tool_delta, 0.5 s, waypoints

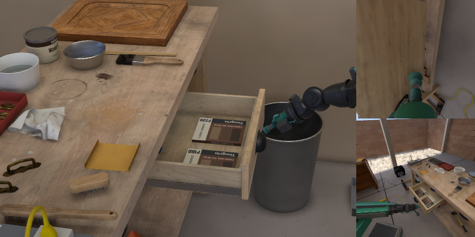R 221 1012 1538, -75 64 17, 66 74 9, 40. Camera 1032, -2 53 85, 100 5 0

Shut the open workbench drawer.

R514455556
